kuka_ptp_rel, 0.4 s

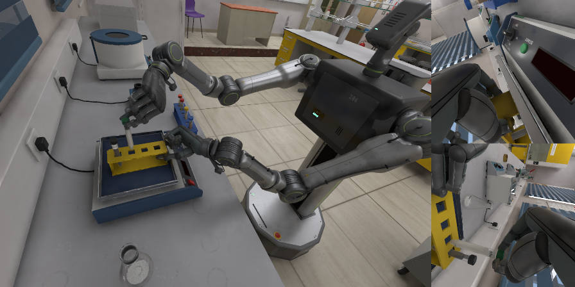R joints 73 14 57 58 -71 -103, 932 -50 279, 84 21 -50, -24 97 0, 6, tips 18 37 148, 19 70 149, 8 53 75, -12 51 67, -26 50 61. L joints 47 -9 84 28 -56 -104, 852 -54 132, 96 -7 -28, 8 100 0, 12, tips 19 -35 146, 20 -75 147, 7 -54 74, -12 -51 66, -26 -50 60. Torso joints 647. Camera 913 439 623, -36 -66 -66, -92 37 14

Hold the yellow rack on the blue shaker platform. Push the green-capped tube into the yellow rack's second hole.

R: PTP_REL {A1 -0.10, A2 -0.58, A3 -0.85, A4 -0.26, A5 0.77, A6 -0.68}
R: GRIP(0.0)
L: GRIP(0.0)
